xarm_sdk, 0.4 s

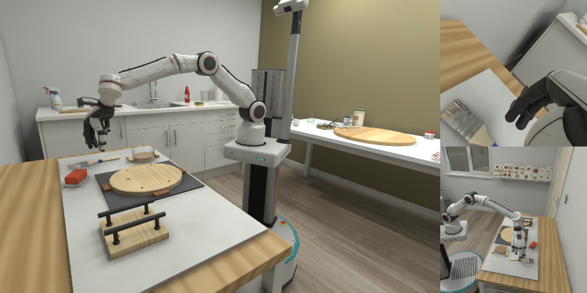R 635 -501 94, 2 2 -100, -15 -99 -2, 59, tips 22 26 177, 33 106 179, 9 106 178, -14 57 94, -30 56 85. Base. Camera 1226 455 395, -84 -47 -29, -49 87 2
arm.set_servo_cartesian([634.7, -501.1, 94.2, -178.9, -0.9, -8.5])
arm.set_gripper_position(366)
arm.move_thumb(21.6, 26.5, 177.0)
arm.move_index(33.4, 106.5, 178.5)
arm.move_middle(8.6, 106.5, 178.3)
arm.move_ring(-14.1, 56.9, 93.6)
arm.move_little(-29.9, 55.6, 84.6)
base.move(0.0, 0.0, 0.0)

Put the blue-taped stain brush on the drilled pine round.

arm.set_servo_cartesian([660.3, -502.1, 83.3, -179.3, -0.7, -19.3])
arm.set_gripper_position(365)
arm.move_thumb(21.7, 26.5, 177.1)
arm.move_index(33.4, 106.7, 178.5)
arm.move_middle(8.6, 106.7, 178.4)
arm.move_ring(-14.5, 57.0, 92.8)
arm.move_little(-29.9, 55.7, 84.4)
base.move(-0.2, -0.1, 0.0)
